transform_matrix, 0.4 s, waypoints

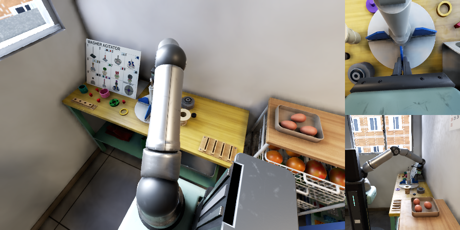R 307 -524 83, 1 35 -94, 100 -1 1, 4. Camera -37 80 712, 25 -58 -77, -92 -40 0
matrix: 0.003 1.000 0.007 0.307 0.938 -0.005 0.346 -0.524 0.346 0.006 -0.938 0.083; gripper: 0.004

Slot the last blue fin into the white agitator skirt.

matrix: 0.003 1.000 0.008 0.307 0.938 -0.005 0.346 -0.524 0.346 0.007 -0.938 0.072; gripper: 0.000
